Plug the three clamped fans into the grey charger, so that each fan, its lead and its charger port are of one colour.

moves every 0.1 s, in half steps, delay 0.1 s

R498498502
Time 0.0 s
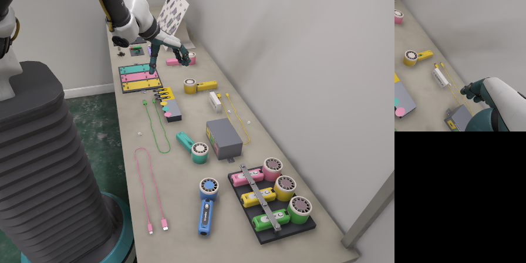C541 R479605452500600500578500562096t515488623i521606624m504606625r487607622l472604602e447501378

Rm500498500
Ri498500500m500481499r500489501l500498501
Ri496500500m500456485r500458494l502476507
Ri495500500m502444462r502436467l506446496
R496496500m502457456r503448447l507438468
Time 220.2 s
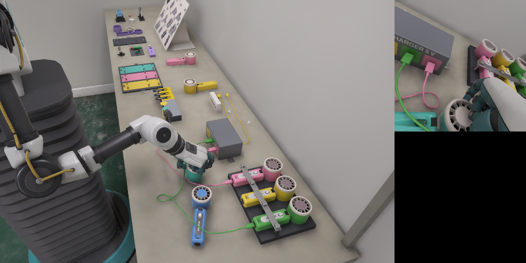C541 R503671399500599510600500502037t516512617i515584619m506544573r490540565l479539559e406629357

Rm500500497r500500497l501500497
R500496502m500500497r500500497
Rt500512497m500500497r500500497l500500498
Rm500500497r500500497l500500498
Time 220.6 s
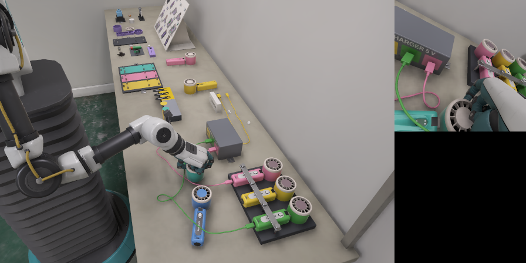C541 R503671399500599510600500502035t516513614i515582613m506544570r490540562l479539555e406629358

hold
R498494500i502488498m500500497r500501497l500501498
hold
hold
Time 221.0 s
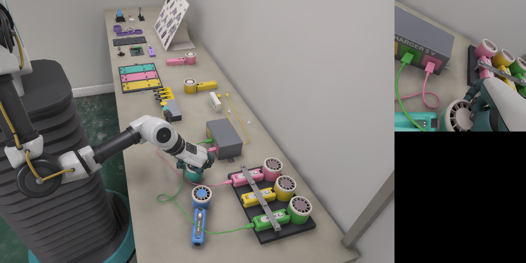C541 R503671398500599510600500502037t515511613i515581613m506544567r490540558l479540553e406629357

Rt501514498m500500497r500501498l500501498
hold
hold
R499496508i501488497m500501498r499502499l500501500
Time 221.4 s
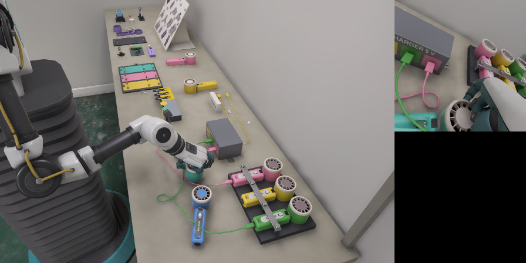C541 R503671398500599510600500502036t515512613i516581613m506544564r490541556l478541551e406629357

R496496515
R493496525
R490496535
R490494539
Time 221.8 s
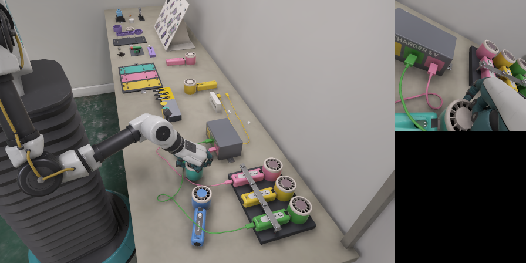C541 R502671402500599510600500502037t515512613i515581613m506545562r490543556l478542551e405632363

R491496541
R492496537
R496496533
R497498527
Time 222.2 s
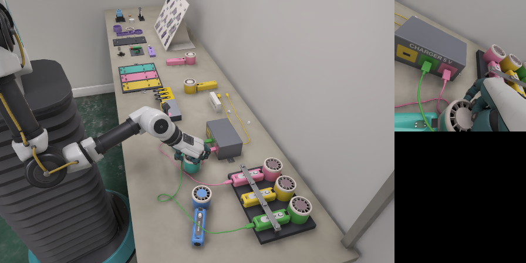C541 R500670410500599510600500502037t515512613i515581613m506545562r490543556l478542551e403635372

R499498524
R500498518
R501496512
hold
